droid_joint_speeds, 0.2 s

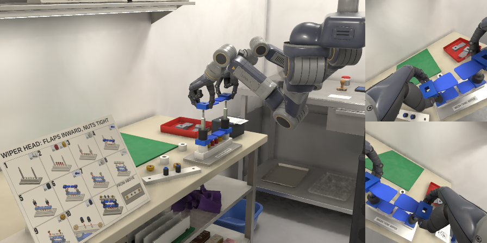R joints 48 63 -69 107 47 -84 48, 522 -153 1112, -1 19 -98, 100 1 0, 39, tips 15 19 124, 23 72 125, 7 73 125, -10 42 56, -22 42 51. L joints -59 51 52 102 -32 -92 -5, 521 29 1110, 0 -19 -98, -100 0 0, 38, tips 15 -18 124, 23 -72 126, 6 -71 126, -10 -43 56, -22 -42 51. Torso joints 698. Base. Camera -304 1421 1509, 53 -80 -28, -83 -55 0

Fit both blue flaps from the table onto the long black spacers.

[0.01, -0.07, -0.02, 0.03, -0.08, 0.01, 0.10, 0.75, 0.000, 0.000, 0.000, 0.000, 0.000, 0.000, 0.000, 0.000, 0.000, 0.000, 0.000, 0.000, 0.000, 0.000, 0.000, 0.01, -0.04, 0.06, 0.02, 0.11, 0.07, -0.01, 0.75, 0.000, 0.000, 0.000, 0.000, 0.000, 0.000, 0.000, 0.000, 0.000, 0.000, 0.000, 0.000, 0.000, 0.000, 0.000, 0.000, 0.000, 0.000, 0.00]
